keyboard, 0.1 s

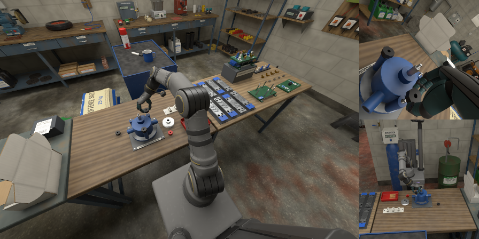R -195 505 482, 0 100 1, -88 0 -47, 23, tips 12 20 104, 20 56 105, 5 55 105. Base. Camera 660, 0 78 63, 100 0 0

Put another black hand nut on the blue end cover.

> x14
